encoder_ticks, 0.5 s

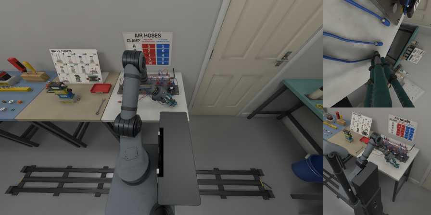R joints 75 23 41 122 -99 51 -7, -154 -479 871, -71 -5 -71, -29 -89 36, 21. Torso joints 722. Base. Head -89 52. Camera -59 95 1549, 1 -62 -79, -100 -1 0
2907,2307,2515,3440,922,2630,1970,21,722,0,0,2048,1031,2640

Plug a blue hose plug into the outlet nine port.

2908,2308,2518,3438,922,2628,1970,0,721,0,0,2048,1032,2640
